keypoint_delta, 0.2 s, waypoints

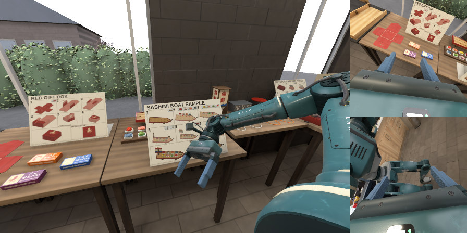R 42 327 276, -54 45 -71, -51 50 70, 110. L -572 126 136, -36 54 76, 90 -1 43, 66. Base. Head -30 25. Camera 1241, 0 42 91, 100 0 0

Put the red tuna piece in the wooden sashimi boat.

R501501501499499499499498500 L500501502502500501501500502 B543463462
